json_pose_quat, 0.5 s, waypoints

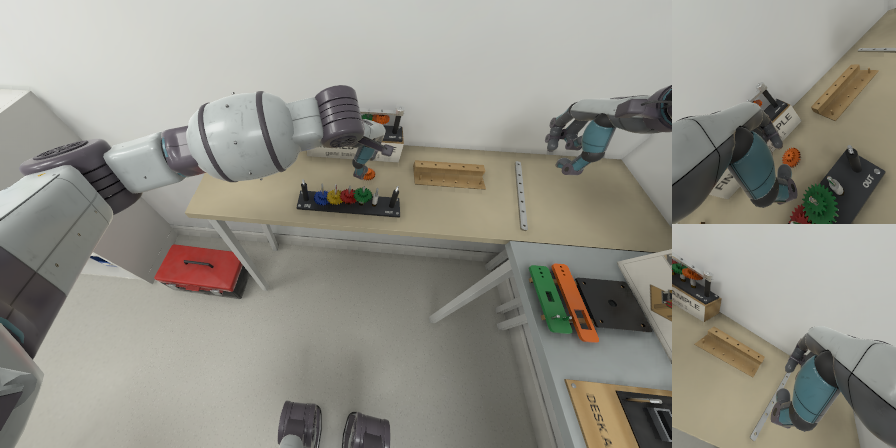R 684 -396 197, 0 0 -100, 100 5 0, 18, tips 24 31 134, 25 85 136, 9 54 93. L 715 4 87, 5 -3 -100, -95 31 -6, 18, tips 24 -31 133, 25 -85 135, 9 -54 93. Base. Camera 205 11 576, 53 8 -84, 15 -99 0
{"right": {"position": [0.684, -0.396, 0.197], "rotation": [0.001, -0.690, -0.724, -0.001], "gripper": 0.018, "thumb": [0.024, 0.031, 0.134], "index": [0.025, 0.085, 0.136], "middle": [0.009, 0.054, 0.093]}, "left": {"position": [0.715, 0.004, 0.087], "rotation": [0.012, -0.586, 0.810, -0.027], "gripper": 0.018, "thumb": [0.024, -0.031, 0.133], "index": [0.025, -0.085, 0.135], "middle": [0.009, -0.054, 0.093]}, "base": [0.000, 0.000, 0.000]}

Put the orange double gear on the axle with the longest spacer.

{"right": {"position": [0.684, -0.397, 0.197], "middle": [0.009, 0.054, 0.092]}, "left": {"position": [0.768, 0.001, 0.025], "rotation": [0.012, -0.392, 0.920, -0.022], "gripper": 0.019, "thumb": [0.025, -0.031, 0.133], "middle": [0.009, -0.054, 0.092]}}
